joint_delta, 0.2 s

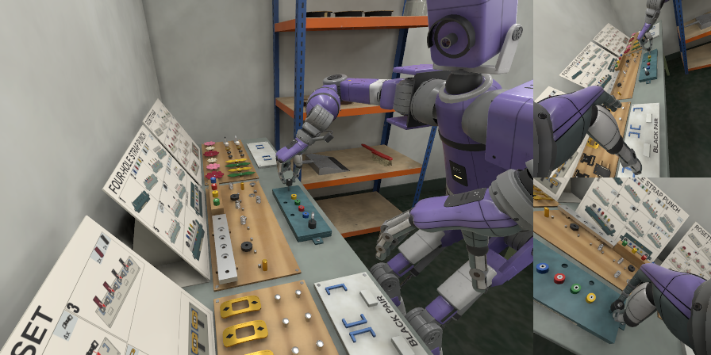R joints 119 74 -101 134 -135 65 -109, 461 -232 57, 1 0 -100, 100 2 1, 8, tips 15 30 124, 16 61 125, 6 44 64, -10 43 56. L joints 14 86 34 117 111 -73 -28, 411 315 186, 0 -1 -100, -59 81 -1, 96, tips 15 12 123, 21 -106 124, 4 -106 125, -13 -107 122. Torso joints 354. Base. Camera 696 554 478, -18 -88 -45, -98 21 -3

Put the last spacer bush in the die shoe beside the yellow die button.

R491498497497489495505492t501511497i502489497m500500500r500499500 B500500500
